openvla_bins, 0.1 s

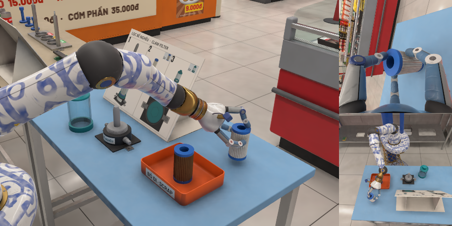R 214 57 1145, 83 42 37, -54 78 32, 49, tips 0 -27 144, 32 14 145, -32 15 145. Base. Camera 1498, 2 -88 -48

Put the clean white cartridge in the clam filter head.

128 112 120 128 128 128 62 128 128 128 128 128 128 128 128 128 128 128 128
